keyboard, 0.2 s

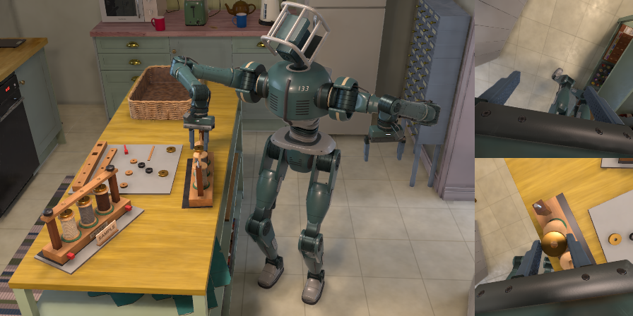R -173 964 1681, -6 97 -24, -97 0 24, 43. L 504 960 1570, 1 100 -1, -100 1 -2, 110. Base. Camera 1179, -1 52 86, 100 3 0

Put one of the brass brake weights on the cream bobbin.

R> a1 f10 s5 x16
